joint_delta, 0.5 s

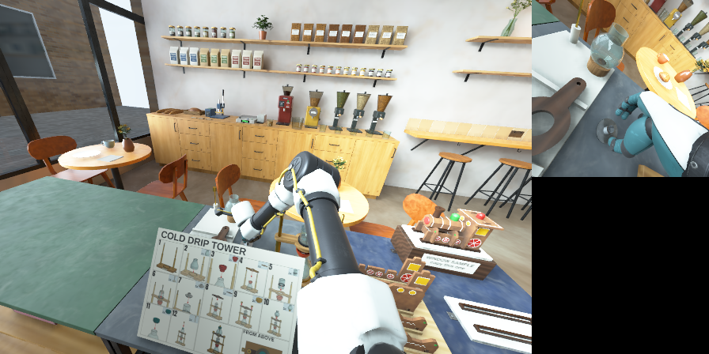R joints -54 122 91 53 -38 128, 468 -601 818, -1 0 -100, 36 -93 0, 43, tips 15 18 124, 24 75 125, 6 75 125, -10 40 66, -21 39 59. Torso joints 285. Base. Head -57 23. Camera 84 -84 1416, 46 -77 -43, -84 -54 7

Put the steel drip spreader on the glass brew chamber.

R431526467471542569468t500518500i500483500m500484500r500500500l500500500 B500500500 E500500
